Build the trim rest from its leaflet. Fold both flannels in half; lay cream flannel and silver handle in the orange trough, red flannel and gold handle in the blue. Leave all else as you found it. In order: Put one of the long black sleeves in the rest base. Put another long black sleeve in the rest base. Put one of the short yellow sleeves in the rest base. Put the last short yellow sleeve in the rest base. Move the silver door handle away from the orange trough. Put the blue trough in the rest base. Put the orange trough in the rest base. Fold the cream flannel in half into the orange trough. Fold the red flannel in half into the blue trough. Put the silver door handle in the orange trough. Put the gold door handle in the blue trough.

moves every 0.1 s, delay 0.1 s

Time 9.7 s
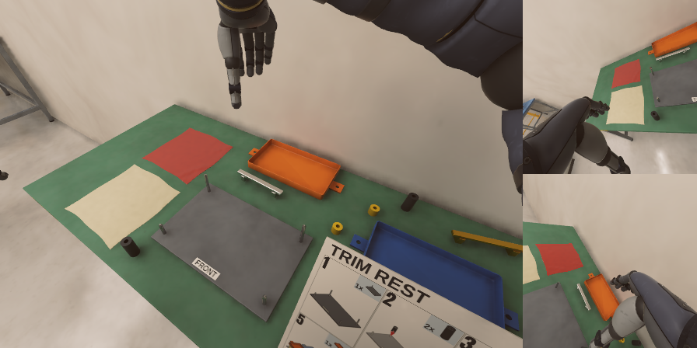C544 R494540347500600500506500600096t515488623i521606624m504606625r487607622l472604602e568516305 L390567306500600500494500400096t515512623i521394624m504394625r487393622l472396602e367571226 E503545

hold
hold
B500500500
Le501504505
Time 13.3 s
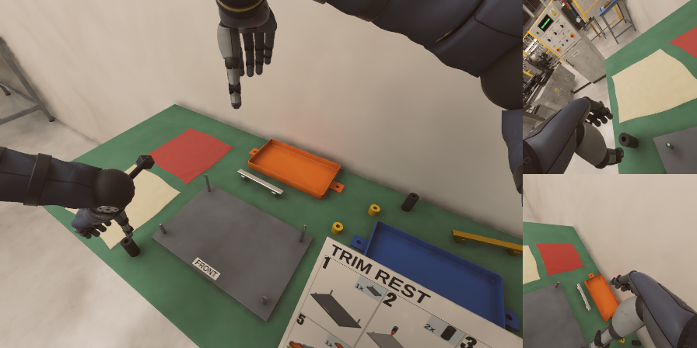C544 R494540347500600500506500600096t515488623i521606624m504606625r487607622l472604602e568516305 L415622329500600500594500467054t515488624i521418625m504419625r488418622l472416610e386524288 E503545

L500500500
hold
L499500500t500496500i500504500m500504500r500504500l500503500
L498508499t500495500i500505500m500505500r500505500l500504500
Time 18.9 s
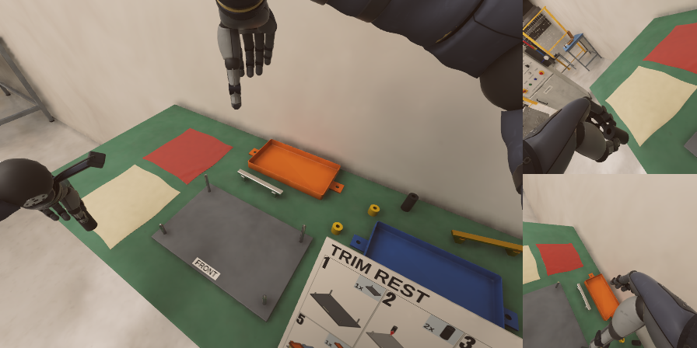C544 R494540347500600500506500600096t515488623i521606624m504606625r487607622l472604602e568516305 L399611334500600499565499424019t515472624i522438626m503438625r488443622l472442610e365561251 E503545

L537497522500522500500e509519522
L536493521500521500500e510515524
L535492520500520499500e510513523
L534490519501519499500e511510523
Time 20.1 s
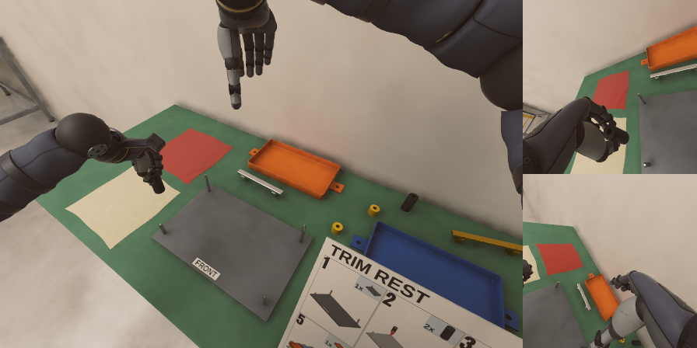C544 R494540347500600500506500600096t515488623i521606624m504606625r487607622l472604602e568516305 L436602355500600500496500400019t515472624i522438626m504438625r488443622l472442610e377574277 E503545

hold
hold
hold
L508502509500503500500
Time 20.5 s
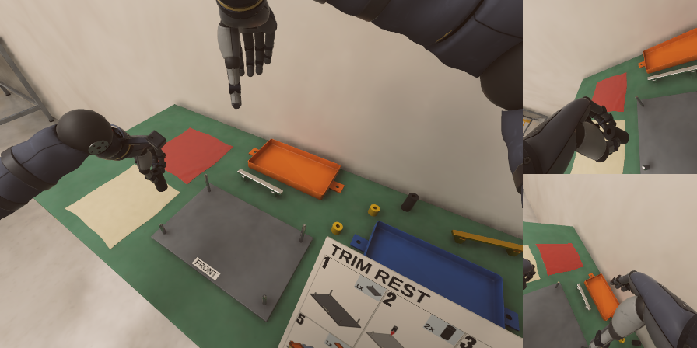C544 R494540347500600500506500600096t515488623i521606624m504606625r487607622l472604602e568516305 L438601355500600500494500400019t515472624i522438626m504438625r488443622l472442610e378573278 E503545

L516505520500505501500
L522507528500507501500
L526507532500509500500
L529508534501509500500
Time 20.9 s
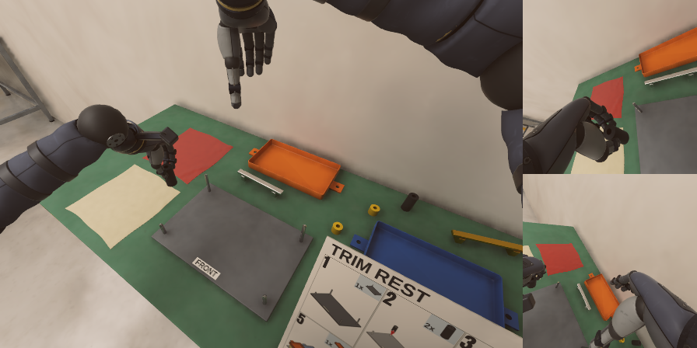C544 R494540347500600500506500600096t515488623i521606624m504606625r487607622l472604602e568516305 L444603363500600500487500401019t515472624i522438626m504438625r488443622l472442610e384576285 E503545

L529509533501509500500
L525510530501509500500
L520512525501507500500
L514513517501504500500
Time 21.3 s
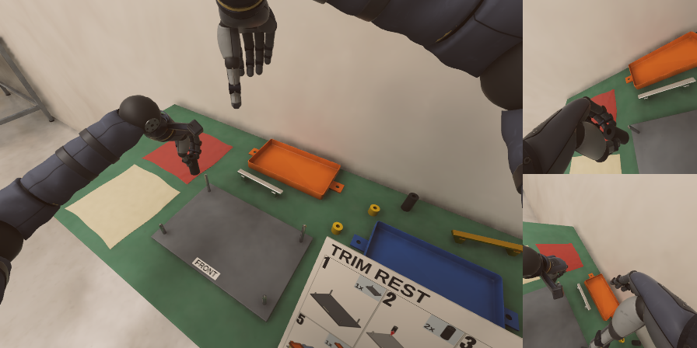C544 R494540347500600500506500600096t515488623i521606624m504606625r487607622l472604602e568516305 L456607377499600500473500404019t515472624i522438626m504438625r488443622l472442610e396579296 E503545

L508513509501502500500
L503509503
hold
L500500500
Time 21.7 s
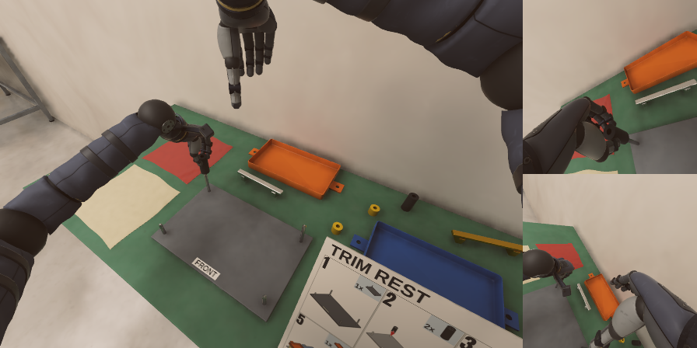C544 R494540347500600500506500600096t515488623i521606624m504606625r487607622l472604602e568516305 L460612382499600500469500405019t515472624i522438626m504438625r488443622l472442610e401581299 E503545

hold
hold
L500503499499501499500
L500506499
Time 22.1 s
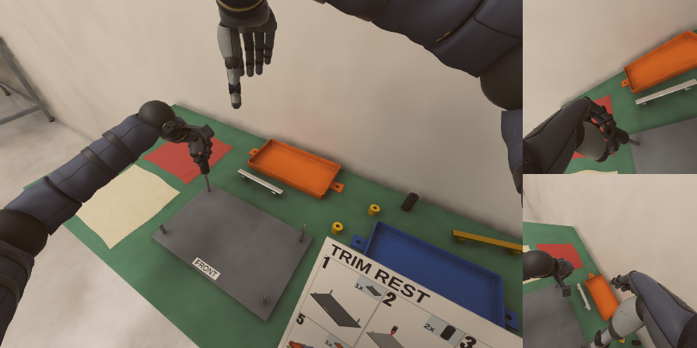C544 R494540347500600500506500600096t515488623i521606624m504606625r487607622l472604602e568516305 L460613382500600500469500405019t515472624i522438626m504438625r488443622l472442610e401581299 E503545

L499508499
L500509499
L500510499
L501512500
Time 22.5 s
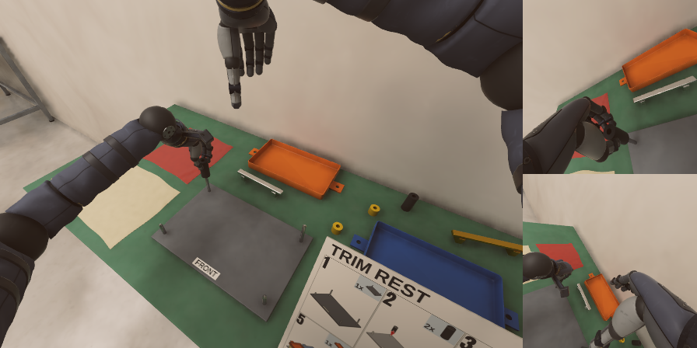C544 R494540347500600500506500600096t515488623i521606624m504606625r487607622l472604602e568516305 L460617382500600500468500405019t515472624i522438626m504438625r488443622l472442610e401583298 E503545

L501515500
L500518500
L500520500
L500521501
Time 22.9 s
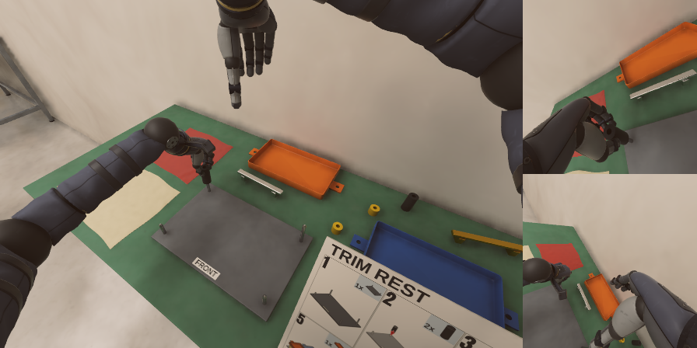C544 R494540347500600500506500600096t515488623i521606624m504606625r487607622l472604602e568516305 L460624382500600499468500405019t515472624i522438625m504439625r488443622l472442610e402585297 E503545

L500521501
L501519500
L501515500e500502499
L500510501
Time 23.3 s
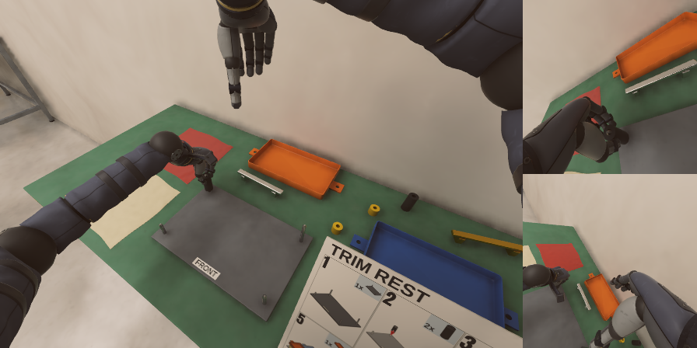C544 R494540347500600500506500600096t515488623i521606624m504606625r487607622l472604602e568516305 L460633382500600500468500405019t515473624i522438625m504439625r488443622l472442610e403589296 E503545

L500504501
hold
hold
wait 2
R499501499499500502500
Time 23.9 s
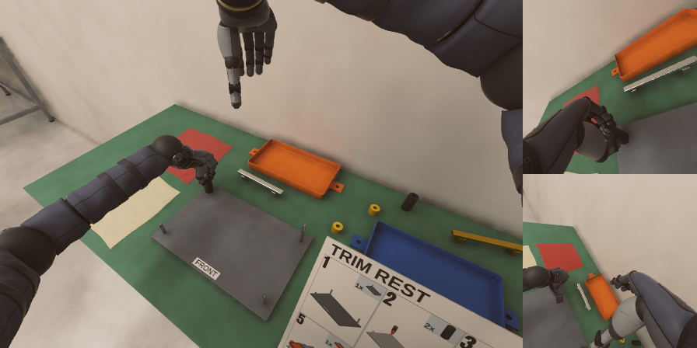C544 R494540347500600500506500600096t515488623i521606624m504606625r487607622l472604602e568516305 L460634382500600500468500405019t515473624i522439625m504439625r488443622l472442610e403589295 E503545

R497502498498501504500e502500500
R494503497497501506500e503496498
R491504495496502509500e505496498
R489505493494503512500e506497498
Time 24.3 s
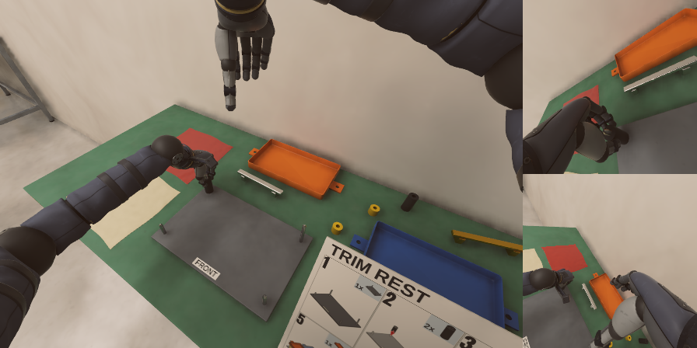C544 R491541346493600497507504600096t515488623i521606624m504606625r487607622l472604602e569516305 L460634382500600500468500405019t515473624i522439625m504439625r488443622l472442610e403589295 E503545

R487506492492504515500e508497497
R485505490490506518500e509497497
R482503487487507520500e509497497
R481501485484509522500e510496496
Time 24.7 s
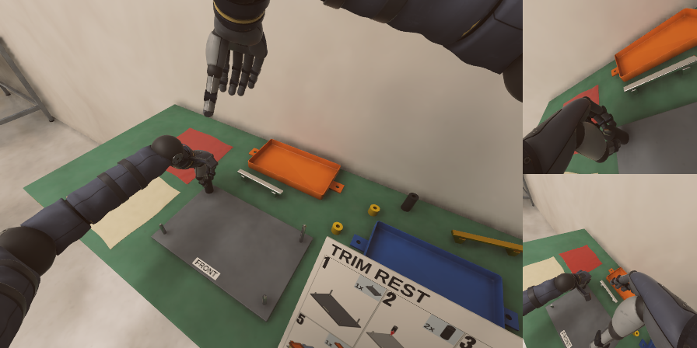C544 R484543341468594485512520597096t515488623i521606624m504606625r487607622l472604602e572515304 L460635382500600500468500405019t515473624i522439625m504439625r488443622l472442610e403589295 E503545

R481498484482512524500e512495495
R481494485479515526500e514495494
R482489486475517528500e515495493
R483484488471520529500e515495493
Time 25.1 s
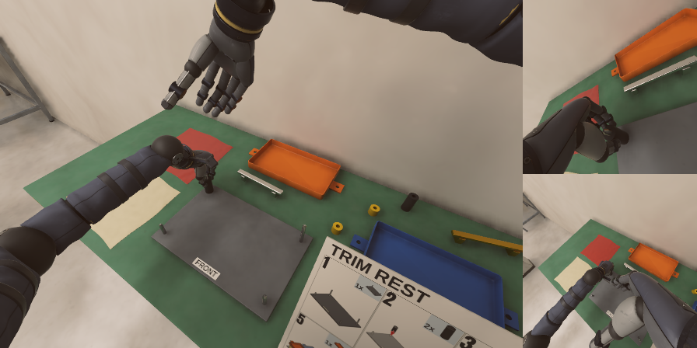C544 R473541334432567471517553583096t515488623i521606624m504606625r487607622l472604602e576512302 L460634382500600500468500405019t515473624i522439625m504439625r488443622l472442610e403589295 E503545

R486480492467523530500e516495493
R490475498464526530500e517495492
R495471506461528531500e517495491
R500469514458529532500e517495490
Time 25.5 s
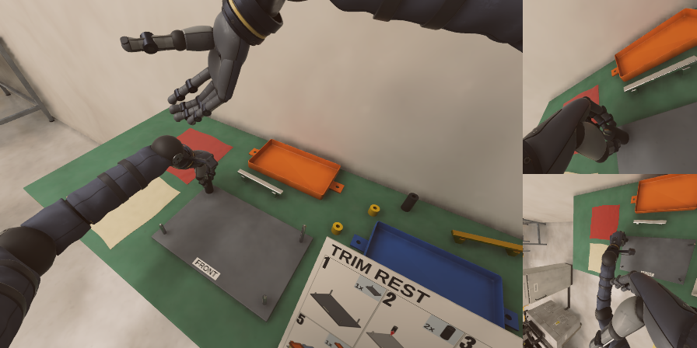C544 R466529332403514482506591540096t515488623i521606624m504606625r487607622l472604602e583510298 L460635382500600500468500405019t515473624i522439625m504439625r488443622l472442610e403589295 E503545

R508468523455531532500e517496490
R517470531452532533500e518497489
R526475539451533534500e518497489
R535482544450533535500e518498489
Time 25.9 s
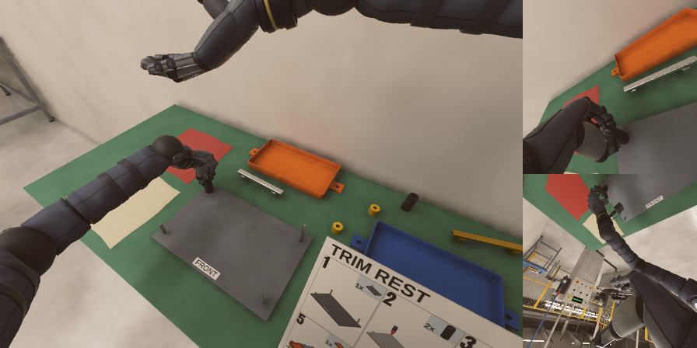C544 R471514346412470537461590479096t515488623i521606624m504606625r487607622l472604602e591507293 L460634382500600500468500405019t515473624i522439625m504439625r488443622l472442610e403589295 E503545

R544490547450533536500
R553499548451534537500
R559508545452535539500
R565517539454536539500
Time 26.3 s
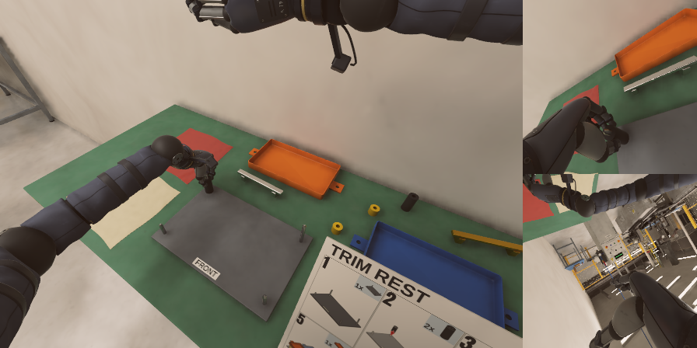C544 R494511368463486592409526468096t515488623i521606624m504606625r487607622l472604602e598507288 L460634382500600500468500405019t515473624i522439625m504439625r488443622l472442610e403589295 E503545

R568526532458536539500
R570533524461537539500e515501488
R570539515463537538500e513498486
R567540506467538536500e512498487
